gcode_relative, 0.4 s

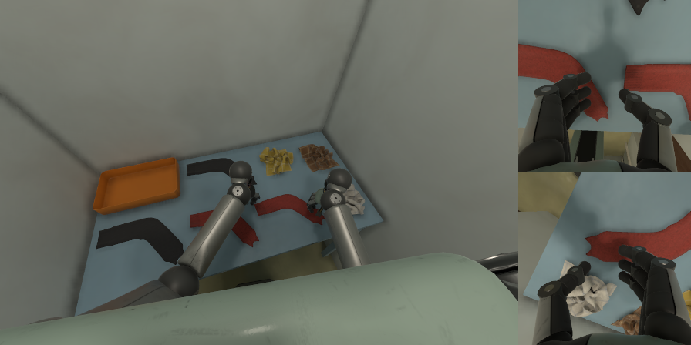R 422 -323 877, 1 -1 -100, 64 77 0, 41, tips 0 -31 145, 23 29 146, 0 29 146, -23 29 146. L 491 -7 886, -1 0 -100, 12 -99 0, 42, tips 0 31 145, 23 -28 147, 0 -28 147, -23 -28 147. Base. Head -9 54. Camera 126 -11 1624, 57 -9 -81, -15 -99 0

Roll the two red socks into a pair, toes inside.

T1 G91 G1 X-2.4 Y27.1 Z-0.3 A0.0 B0.0 C0.0 S42.0
M100 (base) 1.8 -26.2 0.0
